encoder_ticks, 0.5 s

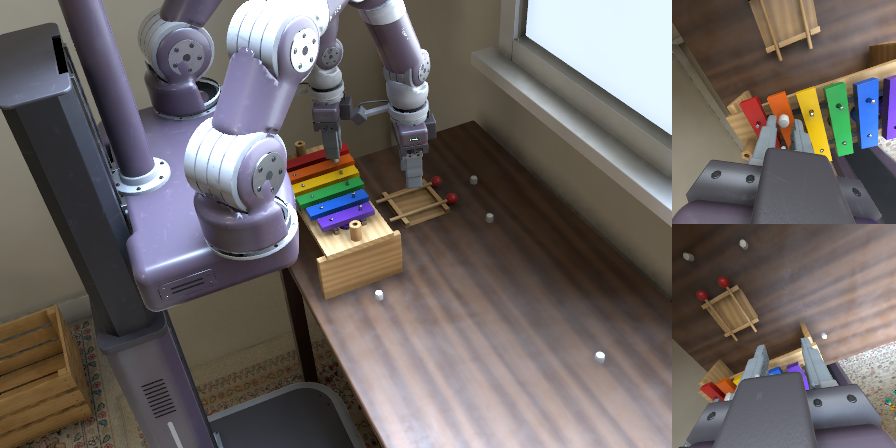R joints -33 42 21 92 0 25 48, 408 36 924, 0 0 -100, -26 -97 0, 48. L joints 7 39 19 128 3 -6 -39, 321 221 896, 0 0 -100, -49 -87 0, 23. Torso joints 788. Base. Camera -45 -948 1743, 22 73 -65, 93 -37 -10
1675,2521,2287,3090,2050,2338,2589,48,2124,2495,2262,3500,2079,1982,1606,23,788,0,0,2048

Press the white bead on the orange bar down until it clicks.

1675,2522,2287,3090,2050,2338,2589,48,2124,2497,2262,3497,2076,1983,1608,0,788,0,0,2048
